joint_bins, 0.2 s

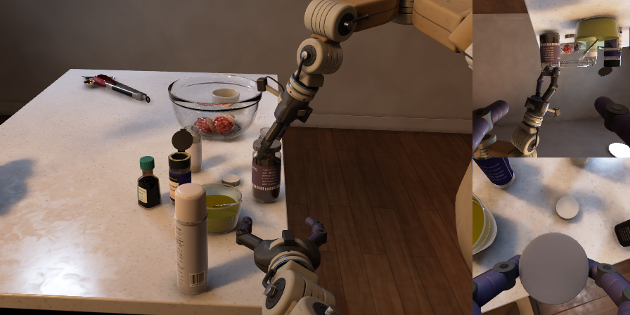R joints 125 75 -129 120 -69 -17 -119, 388 -479 119, 39 -14 -91, -35 -94 0, 47, tips 0 -31 145, 0 33 146. L joints 36 5 -55 84 -35 1 -58, 363 -174 128, 9 -99 -15, 100 9 0, 85, tips 0 51 146, 0 -51 147. Torso joints 592. Camera 386 536 581, 6 -90 -43, -100 -7 1

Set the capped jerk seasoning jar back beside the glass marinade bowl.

117 130 138 127 128 125 126 67 128 128 128 128 128 128 128 128 128 128 128 128 128 172 128 128 128 128 128 128 128
